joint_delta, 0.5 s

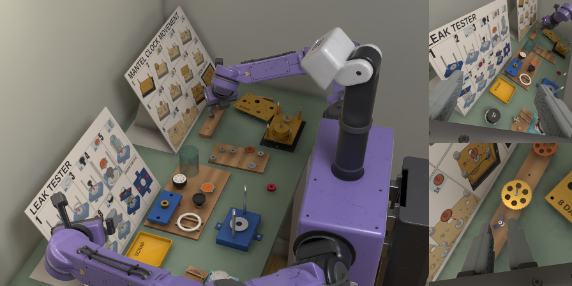R joints 70 89 95 102 33 80 57, 482 -578 75, 27 -42 -87, -83 -55 0, 21. L joints 146 50 29 91 22 -66 125, 563 193 343, 19 -85 -50, -94 -31 16, 94. Torso joints 785. Base. Camera 51 1129 1461, 19 -73 -66, -97 -24 0

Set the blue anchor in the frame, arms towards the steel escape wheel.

R487484480474501459527500
